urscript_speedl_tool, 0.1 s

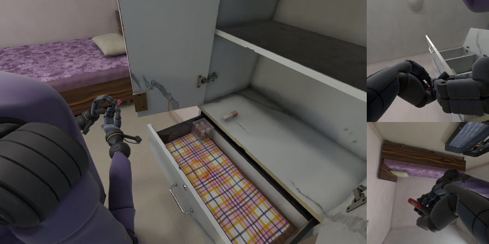R -265 468 559, -4 -56 83, -74 57 35, 27, tips 18 16 106, 26 59 106, 7 59 106. L -274 466 591, 100 -8 2, 8 99 -15, 10, tips 16 -24 106, 26 -50 107, 7 -50 107. Camera 639, 3 68 73, 100 -5 0

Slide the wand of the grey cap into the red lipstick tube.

speedl(in_tool([0.000, 0.000, 0.000, 0.00, 0.00, 0.00]), a=5) # right
rq_move(104) # right
set_thumb([0.000, 0.000, 0.000]) # right
set_index([0.000, 0.027, -0.006]) # right
set_middle([0.000, 0.000, 0.000]) # right
speedl(in_tool([0.000, 0.000, 0.000, 0.00, 0.00, 0.00]), a=5) # left
rq_move(255) # left
set_thumb([0.000, 0.000, 0.000]) # left
set_index([0.000, -0.014, 0.012]) # left
set_middle([0.000, 0.000, 0.000]) # left
